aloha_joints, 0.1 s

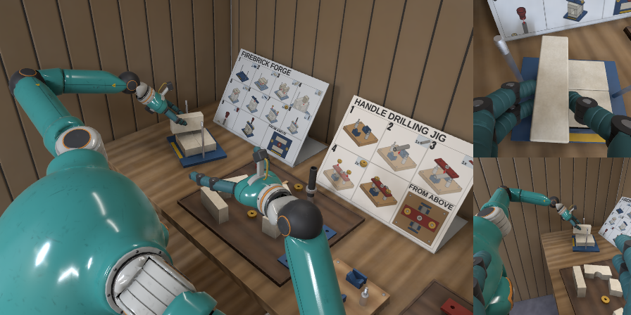R joints 54 65 20 139 128 -57 82, 301 -92 362, 1 99 -14, 100 -2 -1, 126, tips 0 -75 146, 12 74 147, -12 74 147. L joints 122 129 -112 109 -74 33 -100, 481 538 110, 68 -10 -72, -15 -99 0, 26, tips 0 21 145, 12 -22 147, -12 -22 146. Torso joints 399. Base. Camera -75 -728 895, 43 70 -57, 85 -53 0
[2.128, 2.245, -1.962, 1.911, -1.298, 0.571, -1.749, 0.20, 0.000, 0.021, 0.145, 0.012, -0.022, 0.147, -0.012, -0.022, 0.146, 0.945, 1.128, 0.343, 2.428, 2.242, -0.997, 1.430, 1.00, 0.000, -0.075, 0.146, 0.012, 0.074, 0.147, -0.012, 0.074, 0.147, 0.399, 0.000, 0.000, 0.000]

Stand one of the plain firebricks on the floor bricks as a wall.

[2.120, 2.232, -1.966, 1.908, -1.314, 0.544, -1.727, 0.09, 0.000, -0.003, 0.135, 0.012, -0.001, 0.139, -0.012, -0.003, 0.139, 0.944, 1.127, 0.343, 2.428, 2.242, -0.998, 1.430, 1.00, 0.000, -0.075, 0.146, 0.012, 0.074, 0.147, -0.012, 0.074, 0.147, 0.399, 0.000, 0.000, 0.000]
